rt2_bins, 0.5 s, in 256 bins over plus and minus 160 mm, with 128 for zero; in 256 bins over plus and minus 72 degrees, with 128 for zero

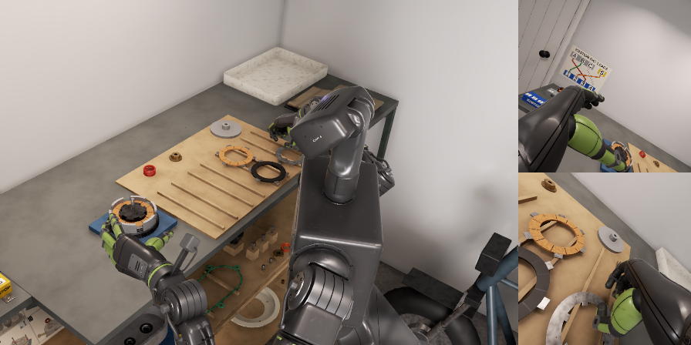R 159 -688 38, 7 -3 -100, 87 -48 8, 15, tips 17 26 107, 17 68 107, 6 44 74, -10 40 66, -22 39 60. L 406 107 305, 16 -96 -24, -97 -10 -24, 96, tips 15 12 123, 21 -106 124, 4 -106 125, -13 -107 122, -28 -104 102. Base. Camera 135 987 1107, 4 -81 -58, -99 -11 9

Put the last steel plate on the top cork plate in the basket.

0 128 128 110 127 128 128 216 128 128 128 128 128 128 128 128 128 128 128 128 128 128 128 128 128 128 128 128 128 0 128 128 128 128 128 128 128 128 128 128 128 128 128 128 128 128 128 128
